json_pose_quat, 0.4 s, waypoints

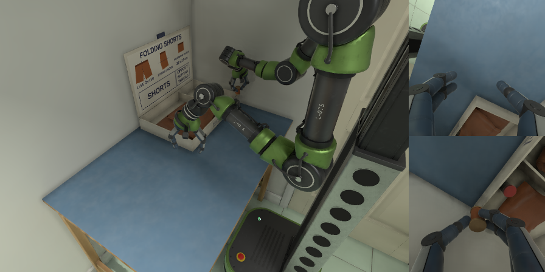R 518 -430 132, 7 -21 -98, 77 63 -8, 16, tips 0 -19 145, 12 11 146, -12 19 146. L 428 209 216, 0 1 -100, 91 42 0, 70, tips 0 45 146, 12 -43 147, -12 -43 147. Base. Camera 46 737 822, 39 -66 -65, -85 -52 2
{"right": {"position": [0.518, -0.430, 0.132], "rotation": [0.074, 0.422, 0.900, -0.080], "gripper": 0.016, "thumb": [0.000, -0.019, 0.145], "index": [0.012, 0.011, 0.146], "middle": [-0.012, 0.019, 0.146]}, "left": {"position": [0.428, 0.209, 0.216], "rotation": [0.003, -0.536, -0.844, -0.002], "gripper": 0.070, "thumb": [0.000, 0.045, 0.146], "index": [0.012, -0.043, 0.147], "middle": [-0.012, -0.043, 0.147]}, "base": [0.000, 0.000, 0.000]}

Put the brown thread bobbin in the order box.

{"right": {"position": [0.558, -0.423, 0.129], "rotation": [0.077, 0.383, 0.917, -0.077], "gripper": 0.002, "thumb": [0.000, -0.010, 0.142], "index": [0.012, 0.006, 0.144], "middle": [-0.012, 0.008, 0.142]}, "left": {"position": [0.428, 0.209, 0.217], "index": [0.012, -0.044, 0.146]}}
